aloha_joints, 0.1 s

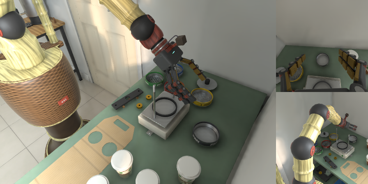R joints -19 15 47 72 77 -12 113, 813 205 241, 76 3 -65, 5 -100 0, 118. Torso joints 247. Base. Camera 943 -266 675, -47 56 -69, 81 59 -7
[-0.327, 0.261, 0.817, 1.264, 1.349, -0.217, 1.979, 0.89, 0.247, 0.000, 0.000, 0.000]

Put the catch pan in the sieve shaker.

[-0.324, 0.262, 0.849, 1.236, 1.328, -0.216, 1.999, 0.89, 0.247, 0.000, 0.000, 0.000]
